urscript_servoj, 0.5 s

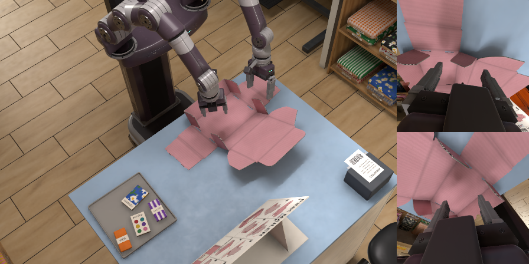R joints -10 42 6 91 14 43 36, 492 -75 123, -6 15 -99, -60 -80 -9, 70. L joints -4 42 0 102 27 25 72, 533 117 125, 21 -20 -96, 98 5 20, 94. Torso joints 724. Base. Camera 1338 -719 1584, -46 31 -83, 63 77 -7
servoj([-0.1758, 0.7276, 0.1079, 1.5952, 0.2396, 0.7534, 0.6318]) # right
rq_move(65) # right
servoj([-0.0632, 0.7338, 0.0087, 1.7740, 0.4657, 0.4390, 1.2625]) # left
rq_move(1) # left
set_torso([0.724])
set_base([0.000, 0.000, 0.0000])

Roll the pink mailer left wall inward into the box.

servoj([-0.1547, 0.6430, 0.1513, 1.6808, 0.0377, 0.6362, 0.2063]) # right
servoj([-0.1403, 0.8794, -0.0620, 1.5940, 0.1129, 0.6220, 1.7045]) # left
rq_move(0) # left
set_base([0.000, 0.000, -0.0001])
